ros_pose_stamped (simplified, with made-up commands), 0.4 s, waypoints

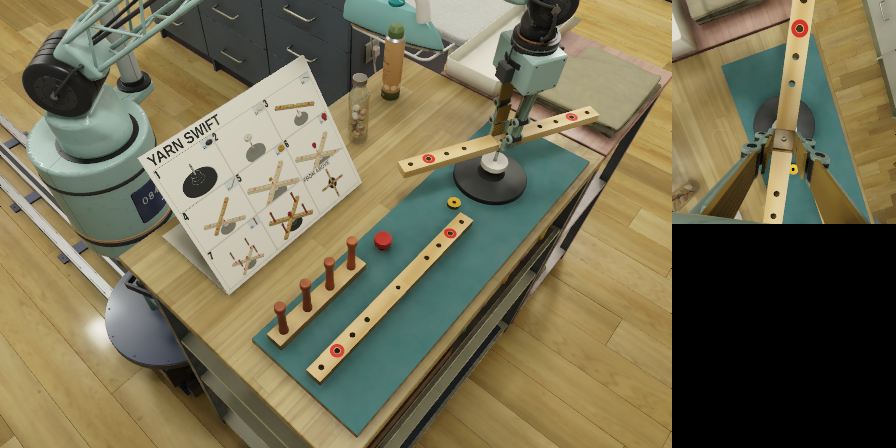R 941 337 163, 0 0 -100, 70 -71 0, 35. Base. Camera 951 -652 995, -25 56 -79, 92 40 0
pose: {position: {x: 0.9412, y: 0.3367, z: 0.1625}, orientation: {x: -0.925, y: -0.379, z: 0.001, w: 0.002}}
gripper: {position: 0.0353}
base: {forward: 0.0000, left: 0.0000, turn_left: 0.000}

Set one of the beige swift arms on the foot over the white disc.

pose: {position: {x: 0.9413, y: 0.3371, z: 0.1591}, orientation: {x: -0.926, y: -0.378, z: 0.000, w: 0.002}}
gripper: {position: 0.0270}
base: {forward: -0.0006, left: 0.0002, turn_left: 0.000}
